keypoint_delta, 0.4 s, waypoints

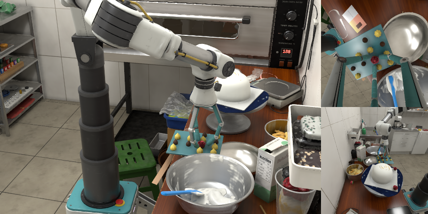R 130 737 1181, 0 100 0, 35 0 -94, 34, tips 0 -23 199, 20 11 200, -20 12 200. Base. Camera 1628, 0 46 89, 100 1 0

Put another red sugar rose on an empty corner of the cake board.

R500505500503500495499500504t500502500i498499500m502498500 B500500500
